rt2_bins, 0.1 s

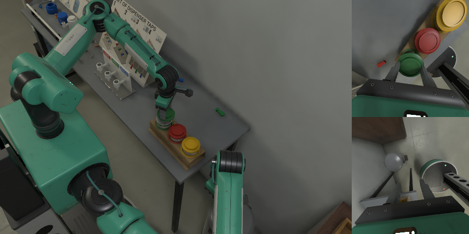R 403 -398 200, 1 1 -100, -100 0 -1, 51. L 503 24 143, 1 1 -100, -87 -50 -1, 56. Base. Camera -11 -630 1189, 40 46 -79, 78 -62 4

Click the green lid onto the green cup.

0 128 128 128 128 128 128 137 127 130 122 128 128 128 128 128 128 128
